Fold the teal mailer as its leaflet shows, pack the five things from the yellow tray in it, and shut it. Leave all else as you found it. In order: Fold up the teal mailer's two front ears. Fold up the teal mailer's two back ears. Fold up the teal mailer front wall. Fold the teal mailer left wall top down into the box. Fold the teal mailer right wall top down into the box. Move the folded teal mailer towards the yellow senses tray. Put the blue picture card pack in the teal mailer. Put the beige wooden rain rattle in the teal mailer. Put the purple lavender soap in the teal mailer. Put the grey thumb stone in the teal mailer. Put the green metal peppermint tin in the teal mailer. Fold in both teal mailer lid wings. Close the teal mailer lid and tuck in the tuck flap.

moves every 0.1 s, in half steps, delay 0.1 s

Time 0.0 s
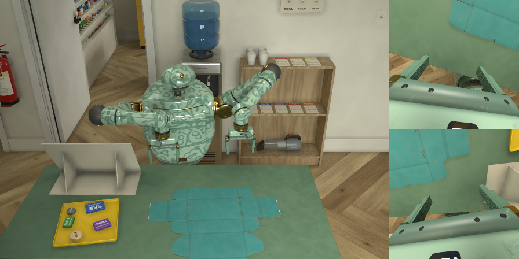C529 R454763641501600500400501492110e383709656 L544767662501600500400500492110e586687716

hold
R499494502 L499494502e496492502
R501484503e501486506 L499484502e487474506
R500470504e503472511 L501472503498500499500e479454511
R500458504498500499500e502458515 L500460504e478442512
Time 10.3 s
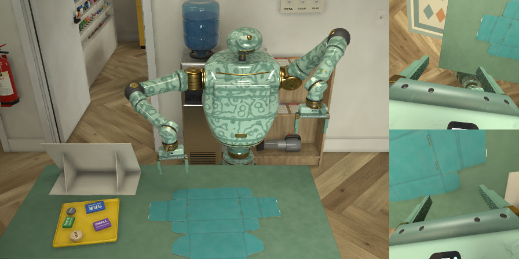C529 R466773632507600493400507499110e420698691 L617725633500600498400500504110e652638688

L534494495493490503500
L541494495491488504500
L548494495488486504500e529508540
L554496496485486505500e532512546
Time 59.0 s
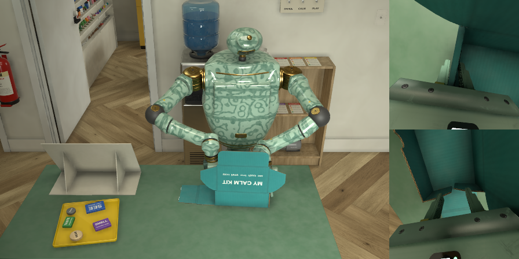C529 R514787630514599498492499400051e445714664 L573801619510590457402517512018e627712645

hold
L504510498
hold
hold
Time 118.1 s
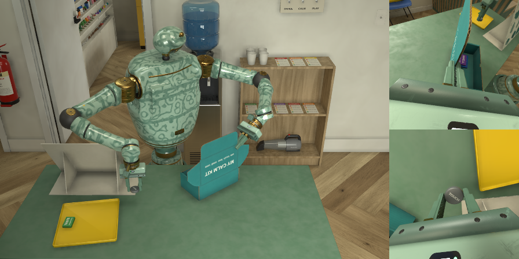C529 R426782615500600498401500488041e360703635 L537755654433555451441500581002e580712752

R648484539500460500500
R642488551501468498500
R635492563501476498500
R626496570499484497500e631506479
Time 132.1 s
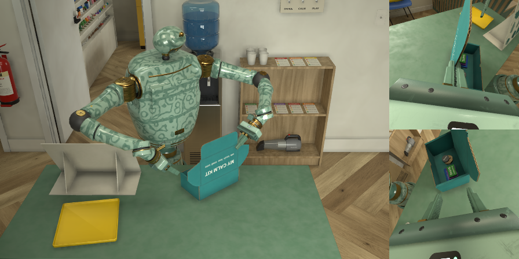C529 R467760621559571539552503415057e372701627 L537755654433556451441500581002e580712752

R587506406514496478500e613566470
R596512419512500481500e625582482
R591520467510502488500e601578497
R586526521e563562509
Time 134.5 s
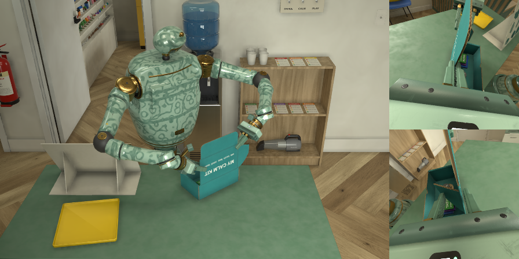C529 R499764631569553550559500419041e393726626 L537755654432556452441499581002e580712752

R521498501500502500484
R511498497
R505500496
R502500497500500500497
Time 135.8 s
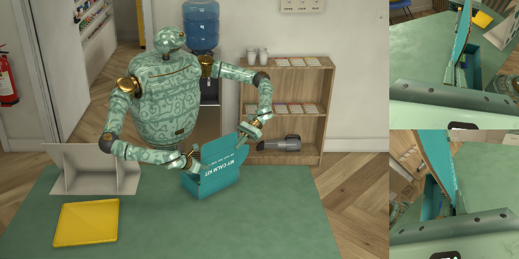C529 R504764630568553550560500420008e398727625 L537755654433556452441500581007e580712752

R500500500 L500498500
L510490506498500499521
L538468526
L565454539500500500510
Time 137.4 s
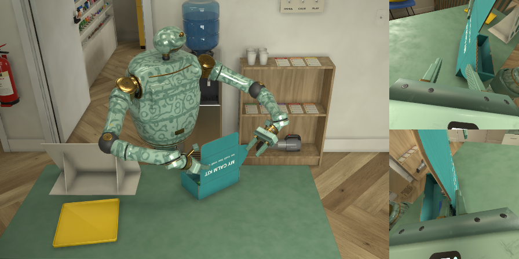C529 R504764630568553550559500419008e398727625 L555764657431552450441500581055e576727755

L449498529
L444498517
L446498504
L448498493
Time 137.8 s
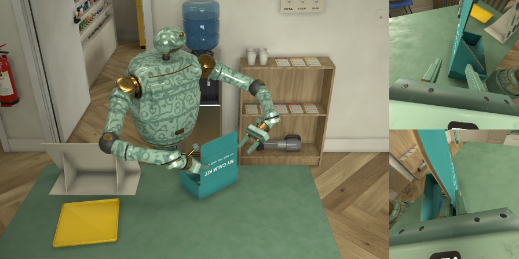C529 R504764631568553551561500421008e398727625 L546764663432553450441500581055e577728762

L450498485
L454498479500502500496
L463498472
L469500466500500500489e493500465
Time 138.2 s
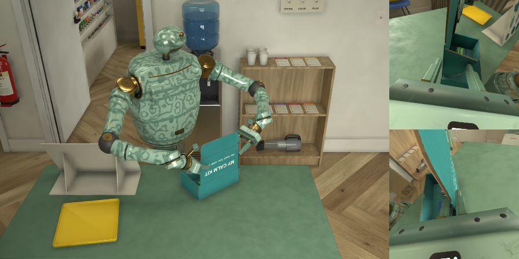C529 R504764630568553550559500419008e398727625 L536764660431553450441500581051e576729760

L475500465
L480498468500500500488
L488498478
L495498485500500500483
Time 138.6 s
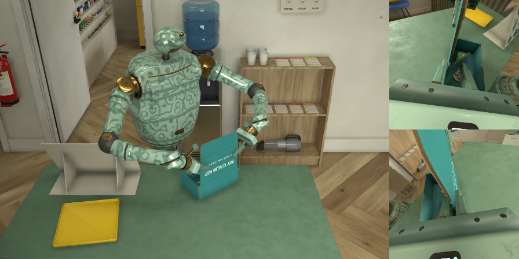C529 R503764630568553550559500420008e398727625 L531764653431553451442500581029e574729752

L501500491
L499500494
L499500497
hold
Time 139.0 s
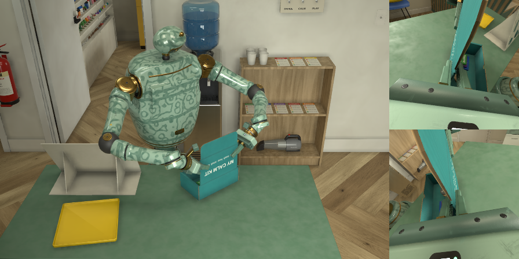C529 R503764630568553551560500420008e398727625 L531764651431553451442500581012e574730751

hold
L500498500500500500494
L500498500500500500494
L500498500498500499494
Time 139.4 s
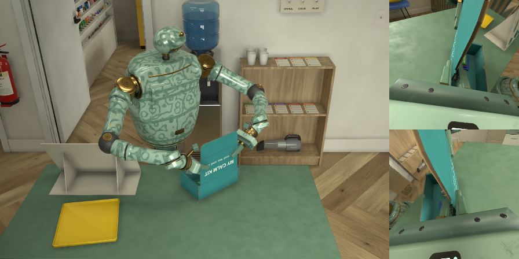C529 R504764631568553551560500420008e398727625 L531764651431553451442500581008e574730751

hold
hold
hold
R503500499500504500510
R503500499500504500506
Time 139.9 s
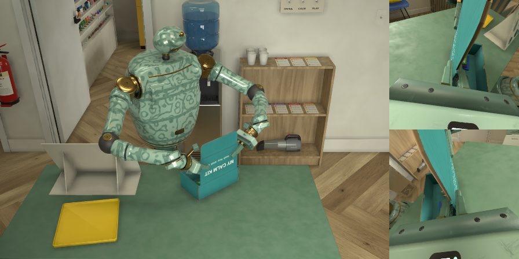C529 R504764631568553551560500420008e398727625 L531764651431553451442500582008e574730751

hold
hold
R485498498500502500540
R454498490
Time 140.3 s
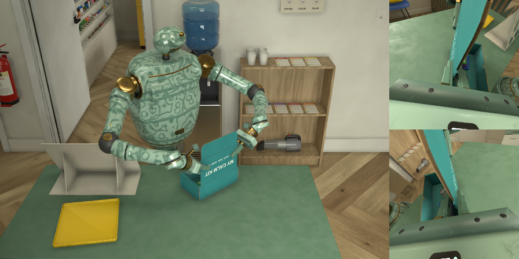C529 R504764630569553550559500419017e398727625 L531764651431553451442500581008e574730751

R427494478e439480504
R417486460
R440466446498500503500
R489432441495500508500
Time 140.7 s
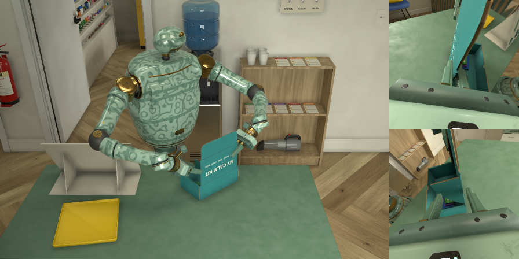C529 R490762624569553549558500419054e388724626 L531764651431553451442500581008e574730751

R536406447490500515496
R563400459486500519500
R577418482483500523500
R592452520480500528500e603440479
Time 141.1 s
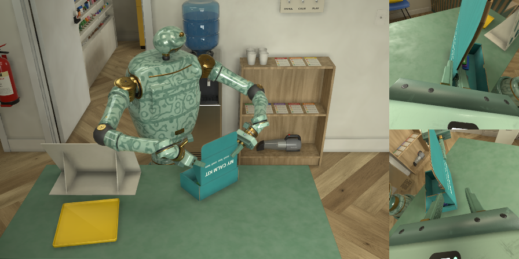C529 R497744614563564545558500419050e395714621 L531764651431553451442500581008e574730751

R602482552475500532500
R604496568474500533500
R604498572475500532500
R603498569475500532500
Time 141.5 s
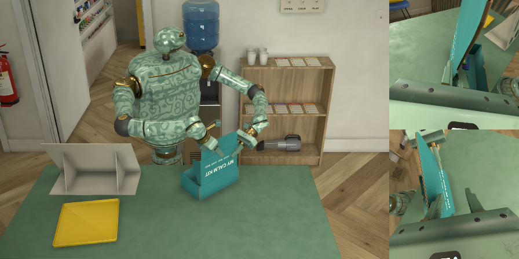C529 R518741625546582533558501419050e419703619 L531764651431553451442500581008e574730751

R603498569475500532500
R602498571475500532500
R585498560479500527500
R548498537486500515500
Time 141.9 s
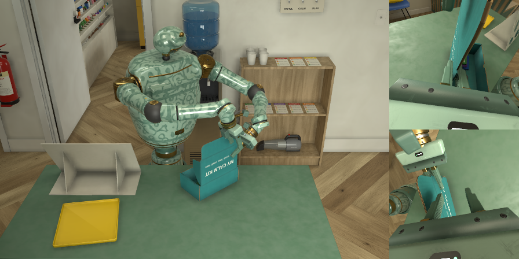C529 R541741640523596517559500419050e456692635 L531764651431553450442500581008e574730751

L497498501
hold
hold
hold
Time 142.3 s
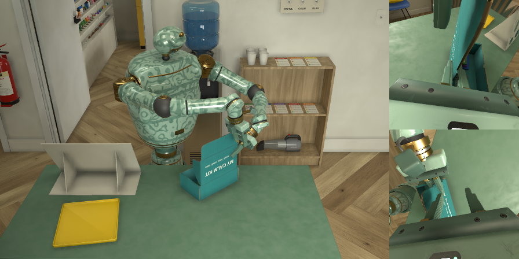C529 R542741641521597515558500419050e459691637 L531764651431553451442500581008e574730751

hold
hold
R499500502
hold
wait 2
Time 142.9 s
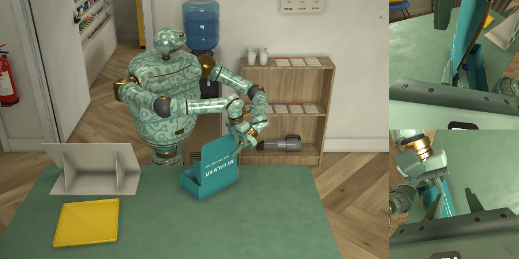C529 R543741642521597515559500419050e459691637 L531764651431553450442500581008e574730751

R486494526500496500500e491486492
R474490550500494500500
R465494556
R466506547502498501500
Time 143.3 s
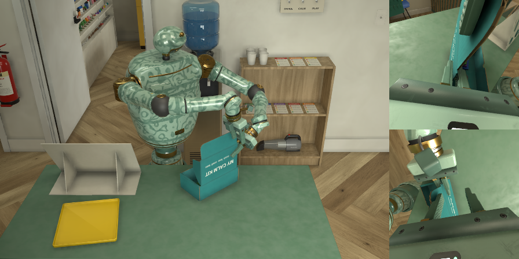C529 R538740649521597514561499420050e455688634 L531764651431553451442501582008e574730751

R470518540
R475528536
R479536534 L502498497502496504500
R482538529503500499497
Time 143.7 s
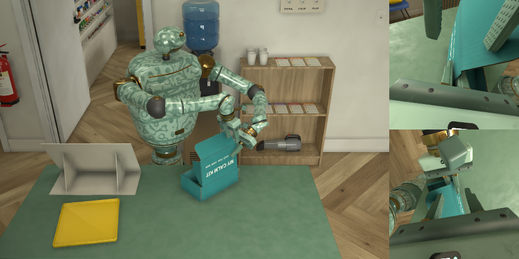C529 R534744654521597514561499421049e452689632 L531765652431554451443502582008e574730751

R486538522
R492538514503500502496
R495536508
R498530503 L501498498
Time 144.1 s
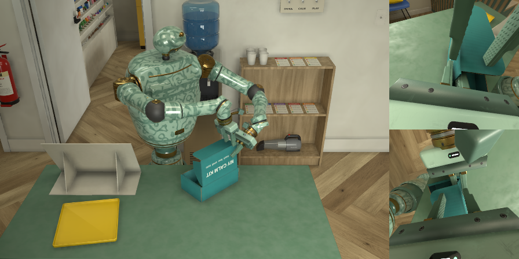C529 R532751658521597516561500421041e451694631 L531765651431553450442501581008e574730751

R499520502500500500500
R500510500
hold
L500498500501500503506
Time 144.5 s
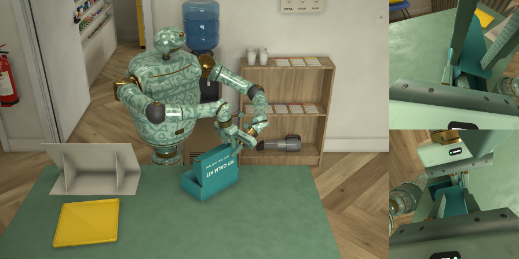C529 R532753658521597516561500421041e451695631 L531765651431553450442501581008e574730751

hold
hold
hold
L504498505500498500540
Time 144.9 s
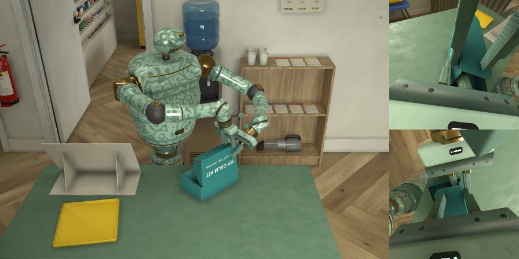C529 R532753658521597516561500421042e451695631 L531764651431553451442500581014e574730751

L518498532500496500540
L536498560500494500507
L561494564
L577494546504502500500
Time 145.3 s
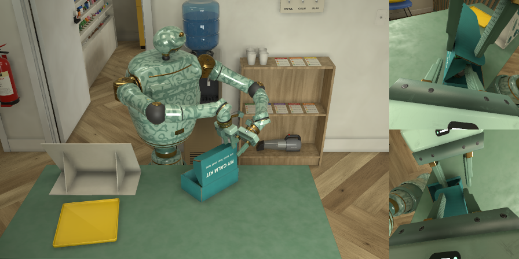C529 R532754658521597516561500421042e451695631 L536764659432553448439500580051e576729758

L574512492508512503500
R501504498500500500497 L552536443511518505460e480504396
L512560428510516504460e466516382
L477574438506510501479e455526406
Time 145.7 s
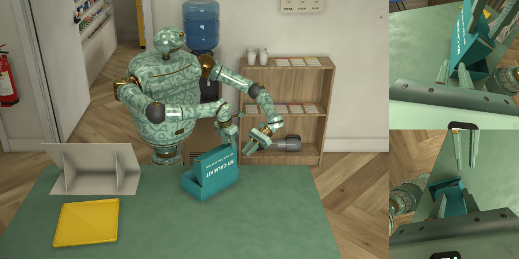C529 R532754658520597516561500421039e451695631 L549768656427553457446494584011e575728753

L449584456e453538435
R498504503 L438586468e456542458
R489510514 L437574487
R477518528 L447552505
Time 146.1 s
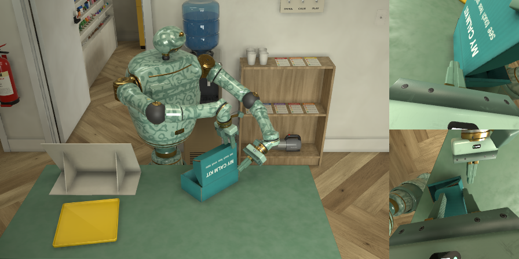C529 R531754658520597516561500421039e451695631 L539785647425553460449492586000e566735738

R469532542 L468528510
R466544547
R468554544498500499500
R470560536497500498510
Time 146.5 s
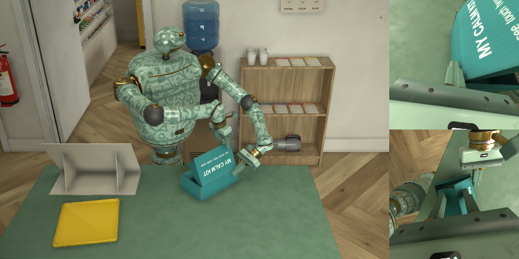C529 R525760667521597516561500421040e449697629 L534790648426554460448493585000e564739739

R477562528493502496500e498524499
R482558522493504493508e499524502
R491538511494502494500e499516502
hold
